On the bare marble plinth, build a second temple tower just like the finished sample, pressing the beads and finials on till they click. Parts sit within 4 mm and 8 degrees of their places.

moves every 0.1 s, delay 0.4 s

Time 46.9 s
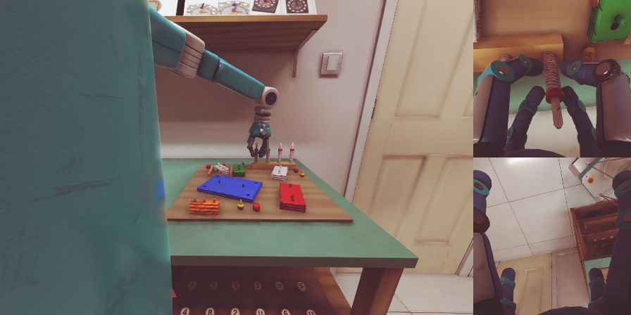C516 R591447166500600500450500586126t500427623i572500623m500572623r428500623e541415118 L520540405491598519427507432027t500520623i521500623m500480623r480500623e467464358 E560516

Lt500495500i494500500m500505500r505500500
Lt500495500i495500500m500505500r505500500
Lt500498499i495500498m500505498r504500498
Lt500493495i488500492m500512492r512500493
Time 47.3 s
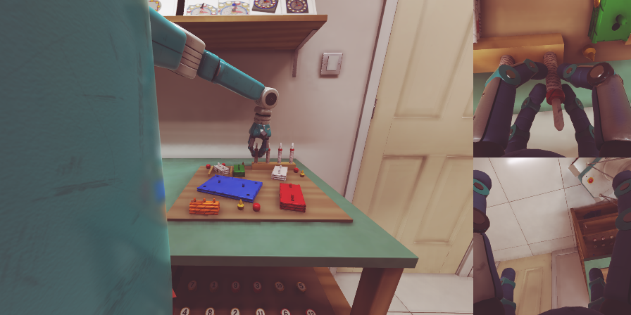C516 R591447166500600500450500586126t500427623i572500623m500572623r428500623e541415118 L520540405491598519427507432014t500514623i513500623m500486623r485500623e467465358 E560516

Lt500488492i481500487m500519487r519500488
Lt500487492i480500487m500519488r519500488
Li481500488m500518489
hold
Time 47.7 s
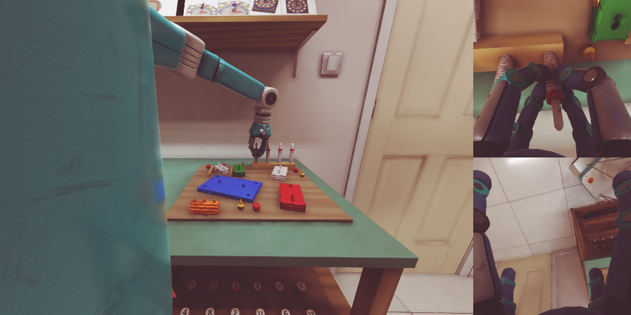C516 R591447166500600500450500586126t500427623i572500623m500572623r428500623e541415118 L520540405491598519427507432010t500512624i511500624m500489624r487500624e467465358 E560516

L500497500
L500494500
L499488500
L499480500
L497472499
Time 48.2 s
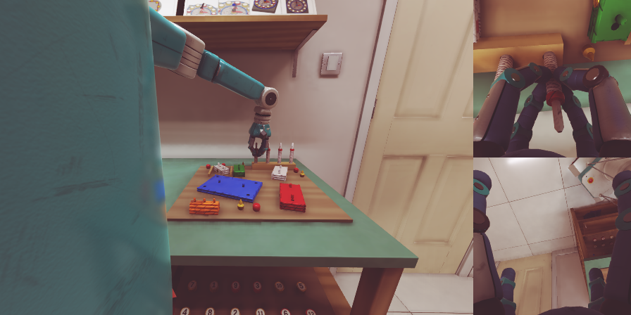C516 R591447166500600500450500586126t500427623i572500623m500572623r428500623e541415118 L520540405491598519427507432008t500511622i510500623m500490622r488500623e467465358 E560516

L485469499
L469471499
L456482499499500499500
L450494499
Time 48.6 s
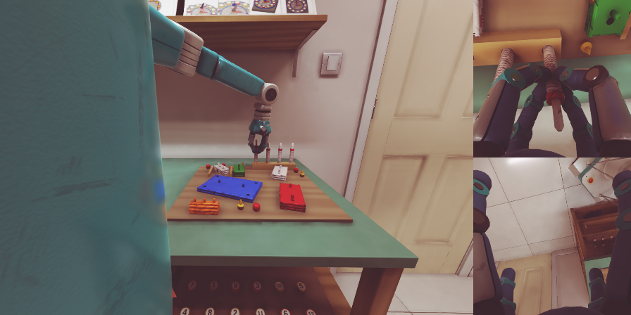C516 R591447166500600500450500586126t500427623i572500623m500572623r428500623e541415118 L520534405491598519427507433008t500511622i510500622m500490622r488500623e465462358 E560516

L447500499
L447501499499500500500
L446501498
L446500498499500500500
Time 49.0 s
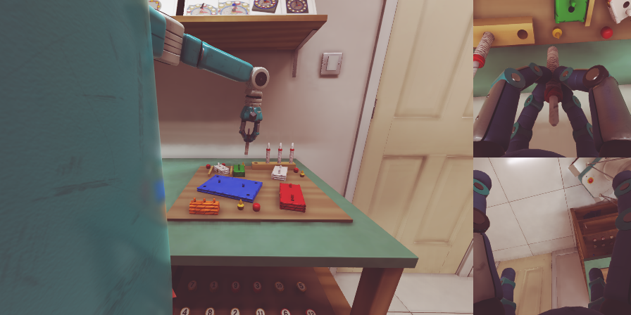C516 R591447166500600500450500586126t500427623i572500623m500572623r428500623e541415118 L506525404492598519427507432008t500511622i510500622m500490622r488500623e448457356 E560516

L447500499499500500500
L447500499
L447501499499500500500
L447501499
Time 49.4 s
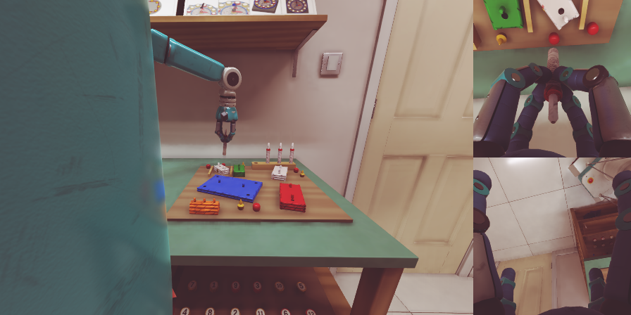C516 R591447166500600500450500586126t500427623i572500623m500572623r428500623e541415118 L483526404492598518427507432008t500511622i510500622m500490622r488500622e429455351 E560516

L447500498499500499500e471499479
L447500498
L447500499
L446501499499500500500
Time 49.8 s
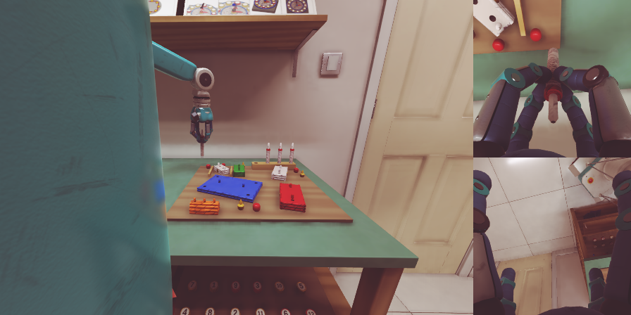C516 R591447166500600500450500586126t500427623i572500623m500572623r428500623e541415118 L460526404492598517426506433008t500511622i510500622m500490622r488500622e416453342 E560516

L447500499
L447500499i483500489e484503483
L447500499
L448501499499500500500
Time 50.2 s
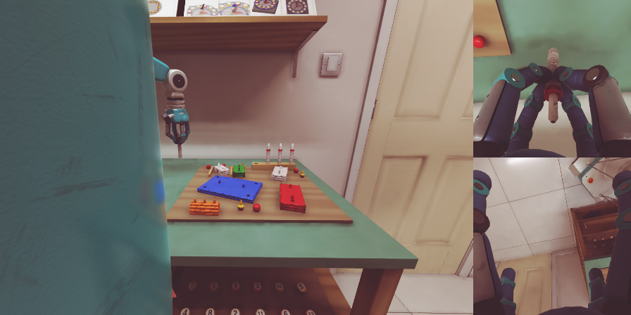C516 R591447166500600500450500586126t500427623i572500623m500572623r428500623e541415118 L437527403493598516426506433008t500511622i510500622m500490622r488500622e405453333 E560516

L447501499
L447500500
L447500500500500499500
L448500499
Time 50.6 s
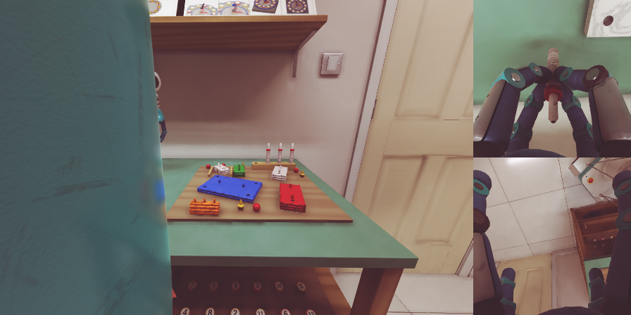C516 R591447166500600500450500586126t500427623i572500623m500572623r428500623e541415118 L414527402493599516426506433008t500511622i510500622m500490622r488500622e399454327 E560516

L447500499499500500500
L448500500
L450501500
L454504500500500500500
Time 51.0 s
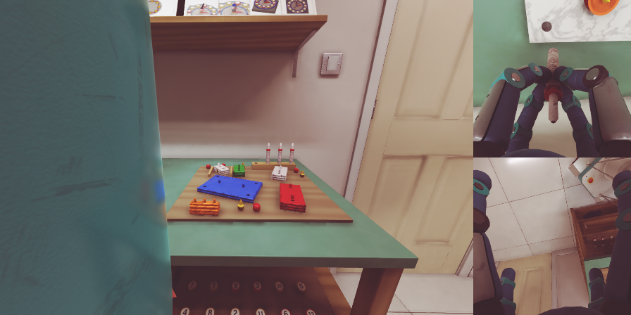C516 R591447166500600500450500586126t500427623i572500623m500572623r428500623e541415118 L391528402494599515426506433008t500511622i510500622m500490622r488500622e397457325 E560516

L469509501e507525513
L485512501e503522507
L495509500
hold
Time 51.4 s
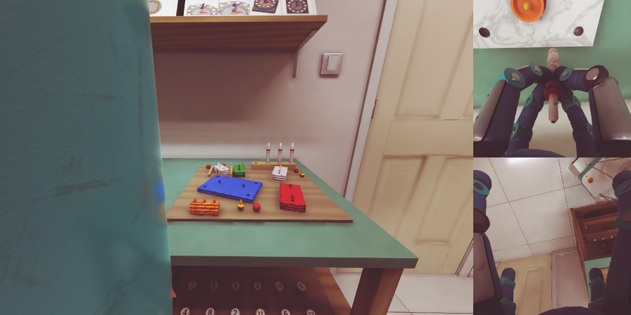C516 R591447166500600500450500586126t500427623i572500623m500572623r428500623e541415118 L369529401494599514426505432008t500511622i510500622m500490622r488500622e399464329 E560516

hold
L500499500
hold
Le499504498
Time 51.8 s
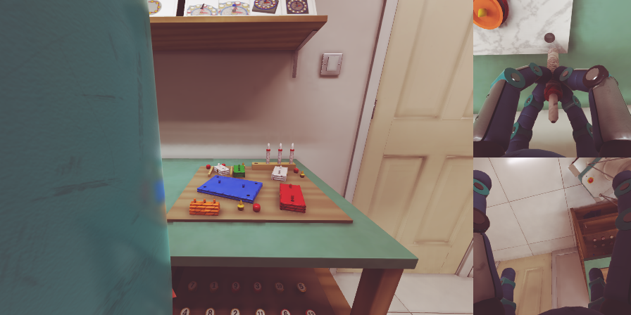C516 R591447166500600500450500586126t500427623i572500623m500572623r428500623e541415118 L363534401494599514426505432008t500511622i510500622m500490622r488500622e400470331 E560516

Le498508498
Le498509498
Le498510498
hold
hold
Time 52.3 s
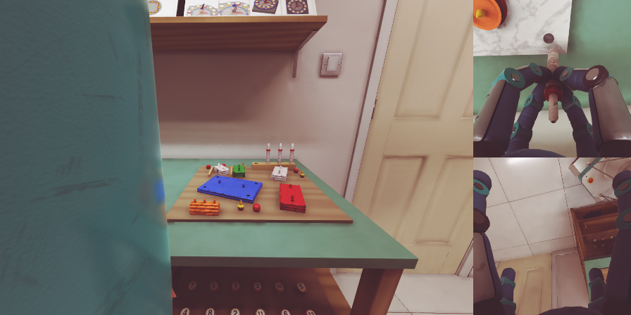C516 R591447166500600500450500586126t500427623i572500623m500572623r428500623e541415118 L363533401494599513427505432008t500511622i510500622m500490622r488500622e399471330 E560516

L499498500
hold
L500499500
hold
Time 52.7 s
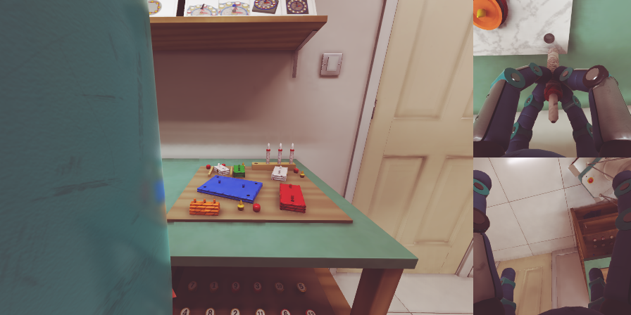C516 R591447166500600500450500586126t500427623i572500623m500572623r428500623e541415118 L363534401494599513427505432008t500511622i510500622m500490622r488500622e399474330 E560516

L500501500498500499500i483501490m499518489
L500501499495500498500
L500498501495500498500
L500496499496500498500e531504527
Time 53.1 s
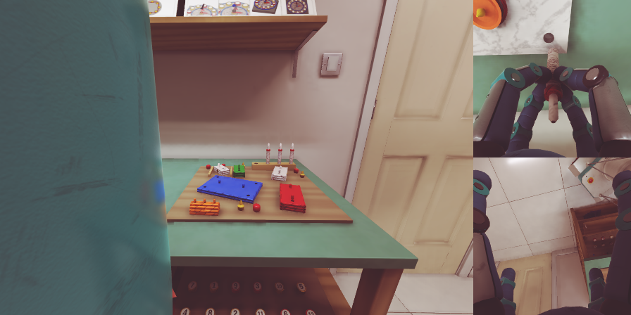C516 R591447166500600500450500586126t500427623i572500623m500572623r428500623e541415118 L363534401494599513427505432008t500511622i510500622m500490622r488500622e399474330 E560516

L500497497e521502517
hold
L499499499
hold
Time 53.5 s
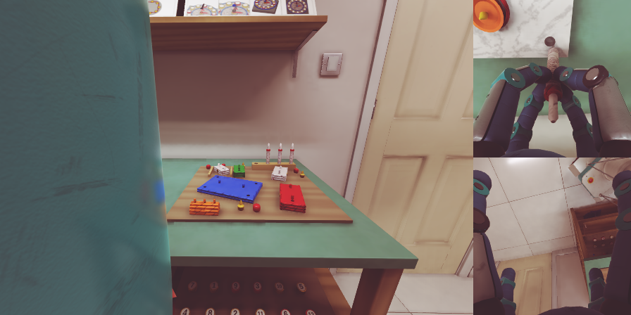C516 R591447166500600500450500586126t500427623i572500623m500572623r428500623e541415118 L363534401497600507427503432008t500511622i510500622m500490622r488500622e409476340 E560516

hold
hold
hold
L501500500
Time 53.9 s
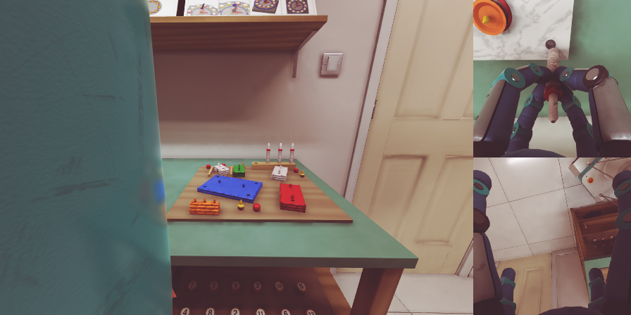C516 R591447166500600500450500586126t500427623i572500623m500572623r428500623e541415118 L363534400498600506427502432008t500511622i510500622m500490622r488500622e411476341 E560516

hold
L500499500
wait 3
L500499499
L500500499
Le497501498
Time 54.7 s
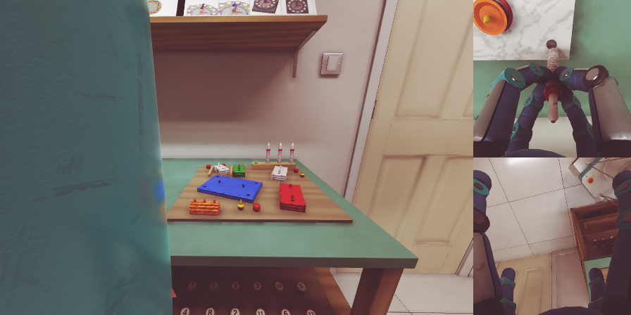C516 R591447166500600500450500586126t500427623i572500623m500572623r428500623e541415118 L364534400498600506427502432008t500511622i510500622m500490622r488500622e411476341 E560516

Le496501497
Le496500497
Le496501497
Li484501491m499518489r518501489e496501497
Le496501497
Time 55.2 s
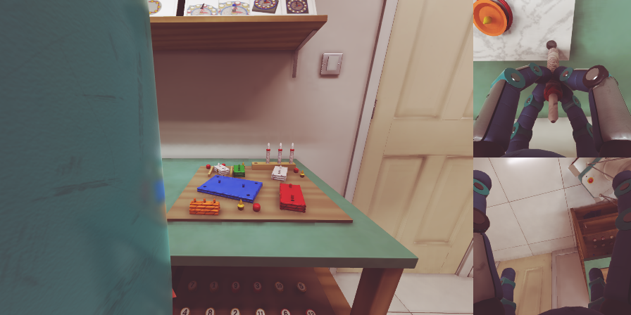C516 R591447166500600500450500586126t500427623i572500623m500572623r428500623e541415118 L364534400498600506427502432008t500511622i510500623m500490622r488500622e411476342 E560516

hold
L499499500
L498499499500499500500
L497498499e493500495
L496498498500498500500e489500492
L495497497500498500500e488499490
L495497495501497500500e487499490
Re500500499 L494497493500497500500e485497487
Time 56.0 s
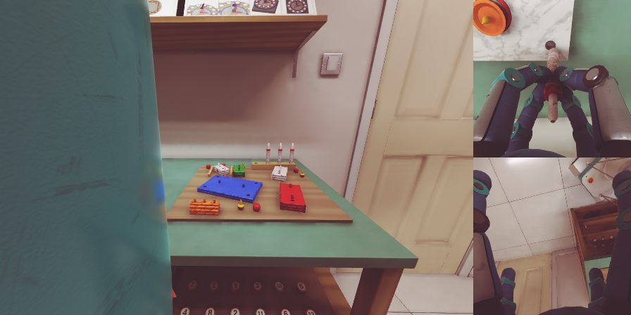C516 R591447166500600500450500586126t500427623i572500623m500572623r428500623e541415118 L363534400498600506427502431008t500511622i510500623m500490622r488500622e410476341 E560516

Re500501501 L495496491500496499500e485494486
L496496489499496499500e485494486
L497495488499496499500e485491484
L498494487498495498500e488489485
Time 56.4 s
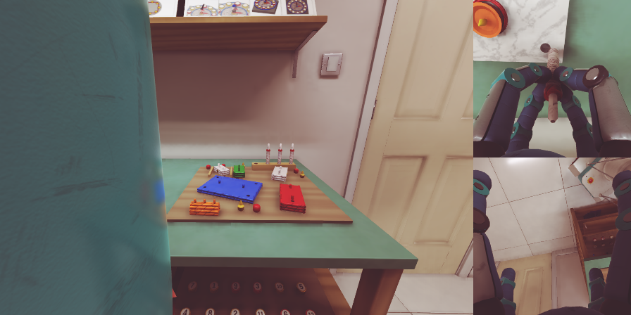C516 R591447166500600500450500586126t500427623i572500623m500572623r428500623e541415118 L361533398497600506430503429008t500511622i510500623m500490622r488500622e404476336 E560516

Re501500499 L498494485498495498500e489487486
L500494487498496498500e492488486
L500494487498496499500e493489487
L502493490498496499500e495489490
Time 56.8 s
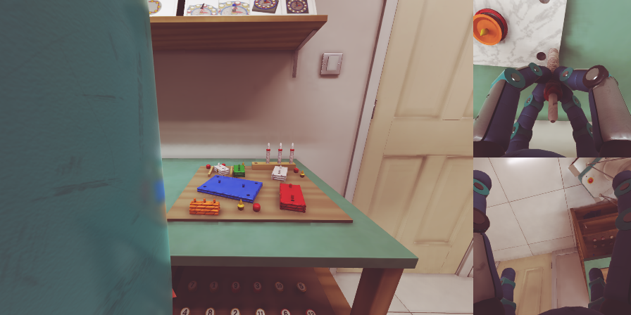C516 R591448166500600500450500586126t500427623i572500623m500572623r428500623e541415117 L359532393498600504435502424008t500511622i510500623m500490622r488500622e398473330 E560516

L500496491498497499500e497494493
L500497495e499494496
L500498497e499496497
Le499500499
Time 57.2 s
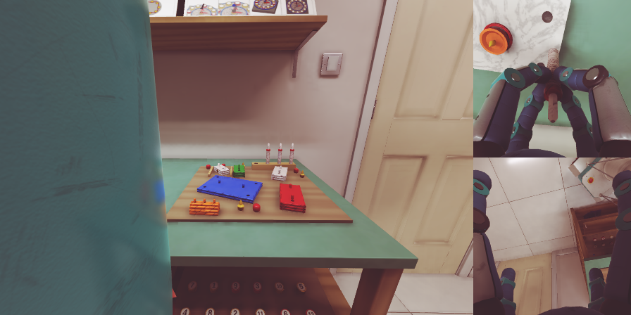C516 R591447166500600500450500586126t500427623i572500623m500572623r428500623e541415118 L359528388500600502440501420008t500511622i510500623m500490622r488500622e395466325 E560516

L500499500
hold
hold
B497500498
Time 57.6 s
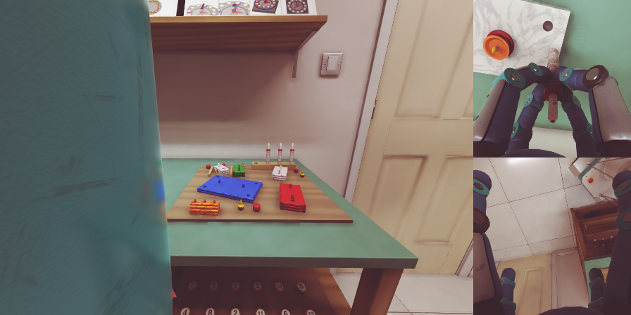C516 R591447166500600500450500586126t500427623i572500623m500572623r428500623e541415118 L359528386500600501441501419008t500511622i510500623m500490622r488500622e394465323 E560516

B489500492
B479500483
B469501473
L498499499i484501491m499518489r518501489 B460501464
